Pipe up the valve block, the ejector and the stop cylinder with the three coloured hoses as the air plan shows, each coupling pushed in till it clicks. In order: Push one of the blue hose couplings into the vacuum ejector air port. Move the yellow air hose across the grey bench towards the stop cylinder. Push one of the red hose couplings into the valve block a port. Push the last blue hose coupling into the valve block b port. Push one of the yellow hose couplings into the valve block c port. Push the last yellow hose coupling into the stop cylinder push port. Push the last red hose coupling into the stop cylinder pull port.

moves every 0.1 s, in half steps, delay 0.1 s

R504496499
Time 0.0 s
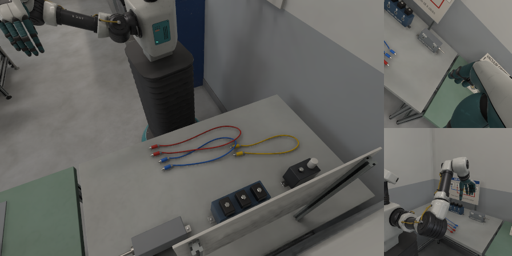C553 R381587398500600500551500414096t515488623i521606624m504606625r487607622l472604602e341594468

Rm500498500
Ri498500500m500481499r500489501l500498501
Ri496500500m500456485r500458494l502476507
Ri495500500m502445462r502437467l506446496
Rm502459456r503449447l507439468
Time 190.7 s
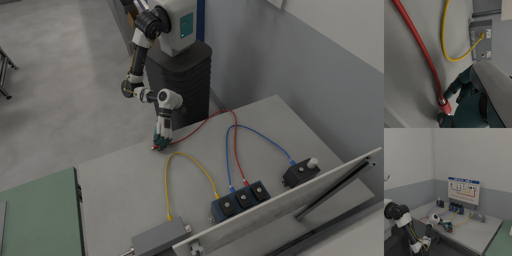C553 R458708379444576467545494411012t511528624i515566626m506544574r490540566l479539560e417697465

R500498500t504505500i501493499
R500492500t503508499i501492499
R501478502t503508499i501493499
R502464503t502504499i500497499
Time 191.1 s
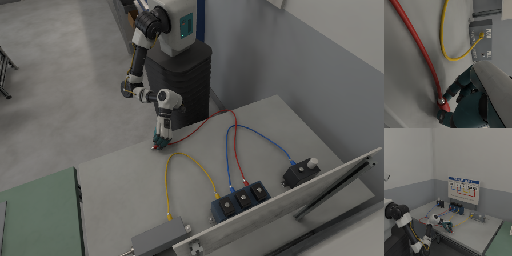C553 R457707379444577468545495411005t514532625i516560626m506544574r490540566l479539560e416696464

R504446502t501508498i501491497m500500498r500500498l500501498
R504440502m500500497r500500497l500500497
R503454500t501509497
Rm500500497r500500497l501500498
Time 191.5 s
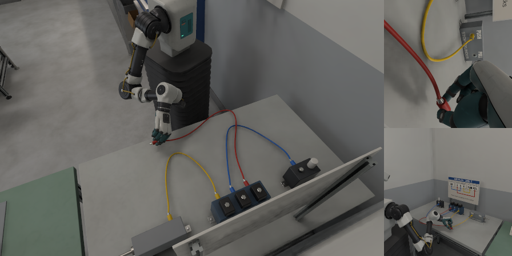C553 R458697379445577467545495411004t514532625i516559626m506544572r490540564l479539557e415694459

R501494502m500500497r500500497l501501498
hold
Rt501509498m500500497r500500497l500500498
B501497500
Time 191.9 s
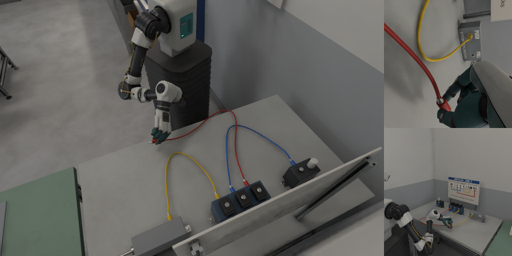C553 R458696379445577467545495411004t514532624i516559626m506544569r491540561l479540555e415693458

Ri502491497m500500497r500501498l500500498 B502489500
B505478500
Rm500500497r499501499 B508467501
Rm500500497r499501499l500501499 B510458501
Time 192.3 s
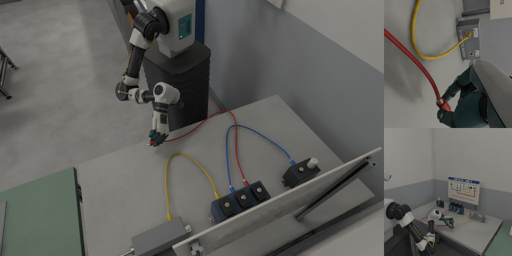C553 R454696374444576467545494411004t513532625i517558625m506545566r491541558l479540553e412693453

B511452501
B512449501
Rr500501499l500501499 B512448501
B511450501
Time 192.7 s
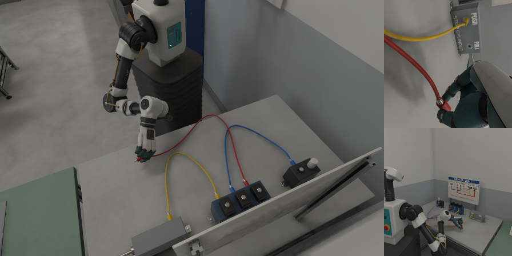C553 R443697355445577467545495411004t513532625i517558625m506545564r490541558l479541552e401693436

B510454501
B509461501
B507471500
B504482500
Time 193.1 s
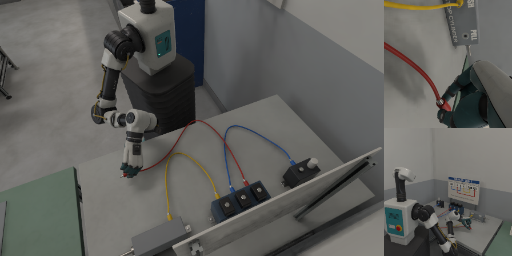C553 R433697338445577467546495411004t513532625i517558625m506545564r490542557l478542552e391694419

hold
hold
hold
hold
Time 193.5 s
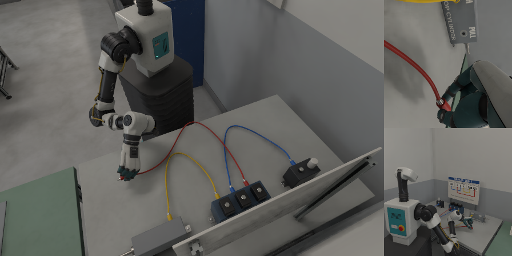C553 R432696337445576467546495411004t513532625i517558625m506545564r490542557l478542552e390694415

hold
hold
hold
hold
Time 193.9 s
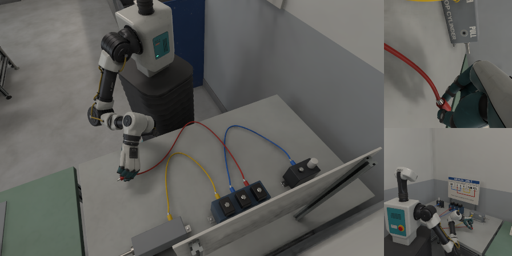C553 R431696336445577467546495411004t513532625i517558625m506545564r490542557l478542552e388693415

R502496503
hold
hold
hold
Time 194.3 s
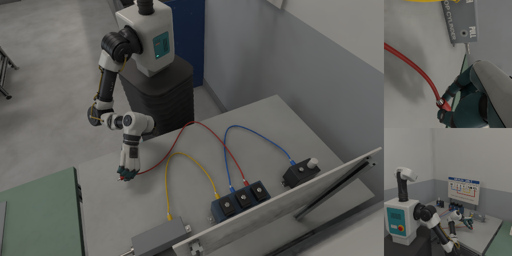C553 R431696336445577467546495411004t513532625i517558625m506545564r490542557l478542552e388693415

hold
hold
R503498485502492503500
R503498465506482505500
R503498445509472508500
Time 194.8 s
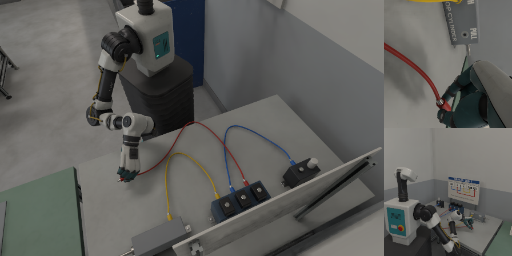C553 R431697334445576466549496413004t513532625i517558625m506545564r490542557l478542552e387692414

R503498435511466511500t502511497
R505500431511462511500t503512497i501490497r500501499
R509498433511460511500t503514496i501488496
R512498440510460513500t503515495i502486495
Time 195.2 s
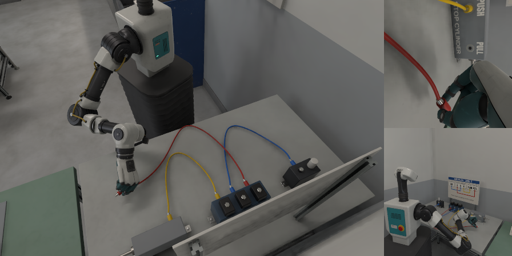C553 R432697320448575459568508427004t513533624i516559626m506545564r490543556l478542551e377678402

R516498445508460514500t502517495i502484494m500501499
R518500451505460514500t503518494i503482493
R520498457505458514500
R523498464504458515500
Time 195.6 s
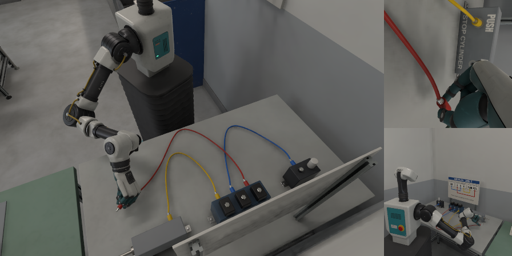C553 R434697310452573451582518446004t513533624i516558626m506545563r490543556l478542551e377672395

R526498472503458513500
R528500478501460512500
R529498482500458513500
R531498484500458513500
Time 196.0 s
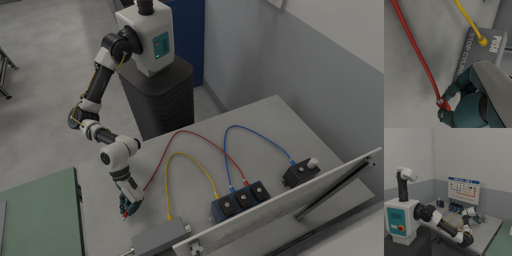C553 R440698302463570439593529476004t513533624i517558626m506546563r490543556l478542551e383674392

R530498487500458513500
R531500488498458514500
R533500490497460512500
R531498494496462511500t503515495i502485494l500500499
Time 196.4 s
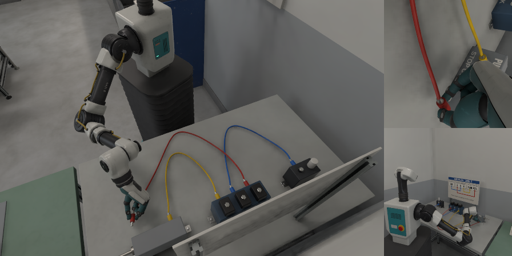C553 R447698299476566429593538503004t513533624i517558626m506546563r490543556l478542551e389676390

R526496495496468508500t502510497i500490496
R520496497498474507500t502508498i500492497
R514498499498482504500
Rm500499501l501500501
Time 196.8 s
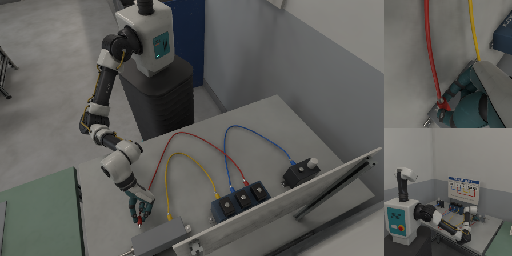C553 R452698297488564424588543522004t514533624i516559625m506546563r490543556l478542551e394677388

R502496503498498501500
R500496503
hold
hold
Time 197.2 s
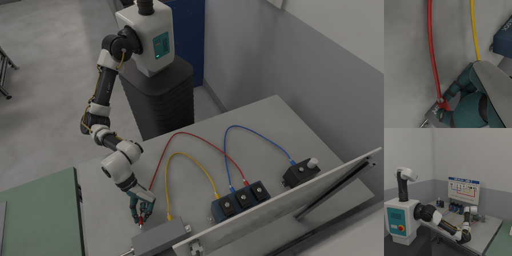C553 R453698297489563423587544523004t515533625i516559625m507545564r490543556l478542551e395677388

hold
Rt499509498
R498496504
hold
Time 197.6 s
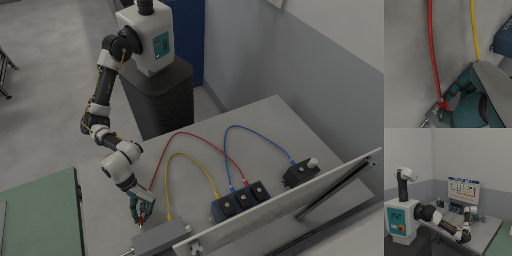C553 R453698297489563423587544523004t514533625i516559625m507545564r490543556l478542551e395677388

hold
hold
hold
hold
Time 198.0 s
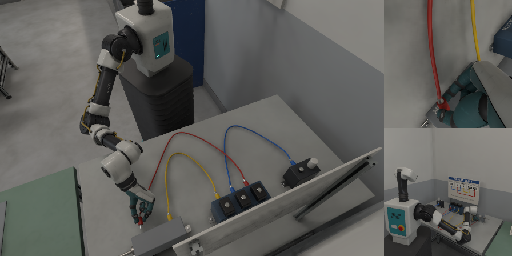C553 R453698297489563423587544523004t513533625i516559625m507545564r490543556l478542551e394677388

hold
hold
hold
hold
hold
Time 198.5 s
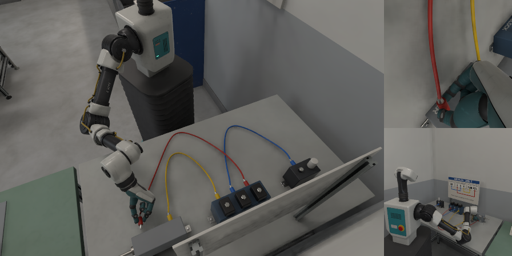C553 R453698297489563423587544523004t513533625i516559625m507545564r490543556l478542551e394677388

hold
R503492490508492504500
R505488481515486506500
R508486481516484505500i502490497
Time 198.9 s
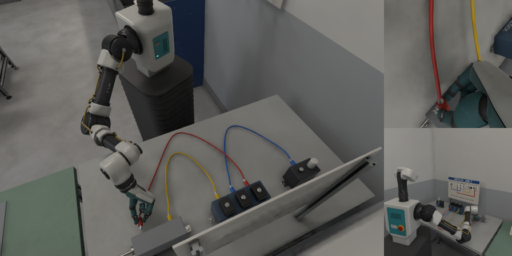C553 R453698296490565425585544527004t513533625i516559625m507545564r490543556l478542551e396677387

R507490489511488504500i501491497
hold
R501494502
Rt500509497
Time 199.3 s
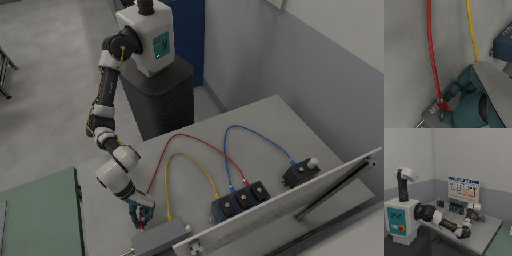C553 R454697293494570429582544536004t513533625i516559625m507545564r490543556l478542551e403674383

hold
hold
hold
hold
